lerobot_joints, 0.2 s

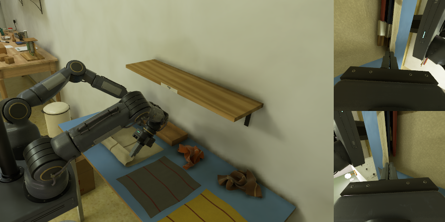R joints 3 65 14 68 -20 97 -66, 440 -138 37, -71 0 -71, 71 0 -71, 2. L joints 8 70 30 66 -29 100 -56, 441 106 37, -71 -1 -71, -71 0 71, 2. Torso joints 522. Base. Camera -74 -911 784, 60 64 -48, 75 -66 6
{"right_j1.pos": 2.7, "right_j2.pos": 65.5, "right_j3.pos": 13.6, "right_j4.pos": 67.5, "right_j5.pos": -20.0, "right_j6.pos": 96.8, "right_j7.pos": -66.4, "right_grip.pos": 2, "left_j1.pos": 7.7, "left_j2.pos": 70.2, "left_j3.pos": 29.9, "left_j4.pos": 66.1, "left_j5.pos": -29.3, "left_j6.pos": 99.9, "left_j7.pos": -55.8, "left_grip.pos": 2, "t1.pos": 522.3, "forward.pos": 0.0, "left.pos": 0.0, "turn_left.pos": 0.0}

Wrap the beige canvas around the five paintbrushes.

{"right_j1.pos": 2.7, "right_j2.pos": 64.6, "right_j3.pos": 13.7, "right_j4.pos": 69.0, "right_j5.pos": -19.8, "right_j6.pos": 96.4, "right_j7.pos": -66.1, "right_grip.pos": 25, "left_j1.pos": 7.8, "left_j2.pos": 69.3, "left_j3.pos": 30.0, "left_j4.pos": 67.6, "left_j5.pos": -29.1, "left_j6.pos": 99.5, "left_j7.pos": -55.3, "left_grip.pos": 25, "t1.pos": 522.2, "forward.pos": 0.0, "left.pos": 0.0, "turn_left.pos": 0.0}
